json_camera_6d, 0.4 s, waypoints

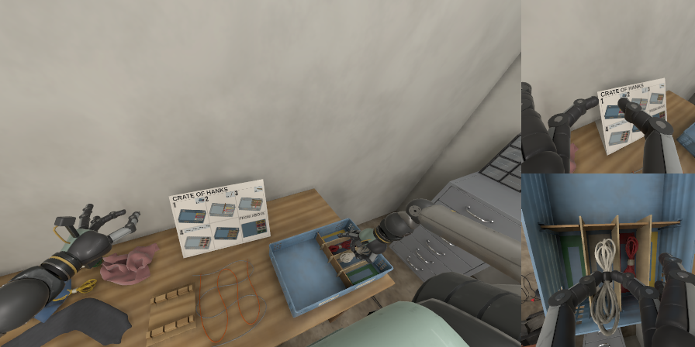R 400 328 728, -23 69 68, -34 -72 61, 9, tips 0 -16 145, 23 79 144, 0 11 146, -23 79 144. L -390 122 506, 17 -46 87, 99 11 -13, 28, tips 0 24 145, 23 -103 129, 0 -22 147, -23 -102 129. Base. Camera 816, 0 -77 -64
{"right": {"position": [0.400, 0.328, 0.728], "rotation": [-0.913, 0.093, -0.398, -0.339, -0.715, 0.611], "gripper": 0.009, "thumb": [0.000, -0.016, 0.145], "index": [0.023, 0.079, 0.144], "middle": [0.000, 0.011, 0.146], "ring": [-0.023, 0.079, 0.144]}, "left": {"position": [-0.390, 0.122, 0.506], "rotation": [0.032, -0.883, -0.469, 0.985, 0.107, -0.134], "gripper": 0.028, "thumb": [0.000, 0.024, 0.145], "index": [0.023, -0.103, 0.129], "middle": [0.000, -0.022, 0.147], "ring": [-0.023, -0.102, 0.129]}, "base": [0.000, 0.000, 0.000]}

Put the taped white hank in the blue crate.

{"right": {"position": [0.400, 0.349, 0.744], "rotation": [-0.913, 0.095, -0.396, -0.338, -0.718, 0.609], "gripper": 0.000, "thumb": [0.000, -0.009, 0.142], "index": [0.023, 0.078, 0.145], "middle": [0.000, 0.000, 0.142], "ring": [-0.023, 0.078, 0.145]}, "left": {"position": [-0.390, 0.122, 0.506], "rotation": [0.032, -0.882, -0.470, 0.985, 0.107, -0.134], "gripper": 0.028, "thumb": [0.000, 0.024, 0.145], "index": [0.023, -0.103, 0.129], "middle": [0.000, -0.022, 0.147], "ring": [-0.023, -0.102, 0.129]}, "base": [0.000, 0.000, 0.000]}
